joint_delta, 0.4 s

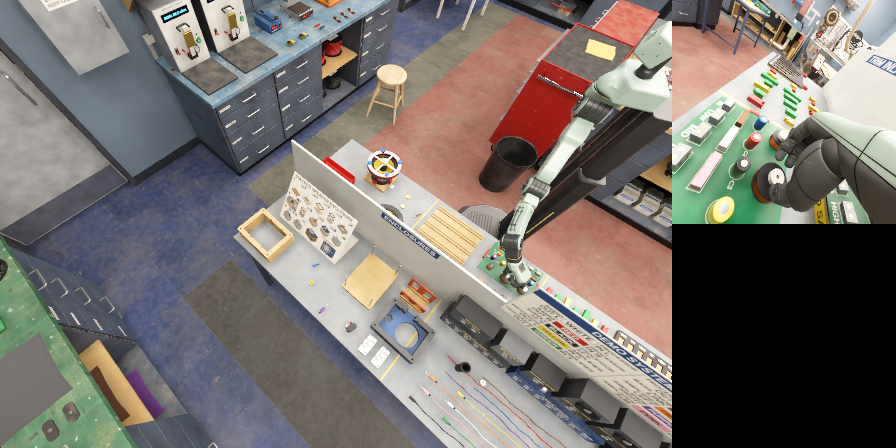R joints -76 41 56 36 -84 -72, 112 672 909, -2 1 -100, -85 53 2, 34, tips 17 27 149, 31 80 150, 8 80 150, -14 49 79. Torso joints 700. Base. Camera 784 1423 2331, 15 -45 -88, -93 -36 2

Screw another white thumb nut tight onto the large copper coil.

R494493511500499509485t508513498i500500500m500500500r500500500 B500500500
